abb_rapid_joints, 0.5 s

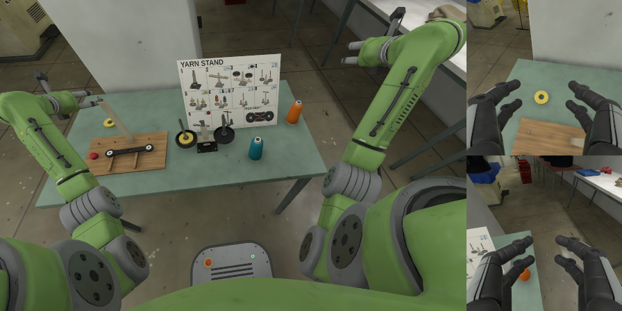R joints 34 4 80 58 51 -104 109, 620 -469 351, 83 -18 -53, -21 -98 0, 34, tips 19 -24 146, 18 26 146, -18 25 147, -18 -25 147. L joints 34 16 49 58 47 -86 93, 693 495 207, 81 10 -58, 14 -99 1, 76, tips 19 46 146, 18 -46 146, -18 -46 147, -18 46 147. Torso joints 590. Base. Camera 102 -8 662, 53 -7 -85, -12 -99 0
T_ROB_R: MoveAbsJ [34.4,3.9,80.3,57.6,51.0,-103.5,108.8], vmax, fine, tool0;
T_ROB_R: g_MoveTo 34.0;
T_ROB_R: Set_thumb [18.7,-24.5,146.1];
T_ROB_R: Set_index [18.4,25.5,146.3];
T_ROB_R: Set_middle [-18.4,24.9,146.8];
T_ROB_R: Set_ring [-18.4,-24.8,146.9];
T_ROB_L: MoveAbsJ [33.6,16.2,49.4,57.6,47.3,-86.5,93.3], vmax, fine, tool0;
T_ROB_L: g_MoveTo 75.9;
T_ROB_L: Set_thumb [18.8,45.8,146.2];
T_ROB_L: Set_index [18.4,-46.1,146.2];
T_ROB_L: Set_middle [-18.4,-45.9,147.0];
T_ROB_L: Set_ring [-18.4,45.9,146.8];
Set_torso [589.8];
Set_base [0.0,0.0,0.0];

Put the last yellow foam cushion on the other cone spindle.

T_ROB_R: MoveAbsJ [34.5,3.9,80.3,57.6,51.0,-103.6,108.9], vmax, fine, tool0;
T_ROB_R: g_MoveTo 34.3;
T_ROB_R: Set_index [18.4,25.4,146.3];
T_ROB_R: Set_middle [-18.4,24.8,146.8];
T_ROB_L: MoveAbsJ [31.0,25.0,32.9,46.8,38.4,-62.8,81.8], vmax, fine, tool0;
T_ROB_L: g_MoveTo 76.0;
T_ROB_L: Set_thumb [18.8,45.9,146.2];
T_ROB_L: Set_index [18.4,-46.3,146.2];
T_ROB_L: Set_middle [-18.4,-46.1,147.0];
T_ROB_L: Set_ring [-18.4,45.2,147.0];
Set_base [0.0,-0.2,0.0];
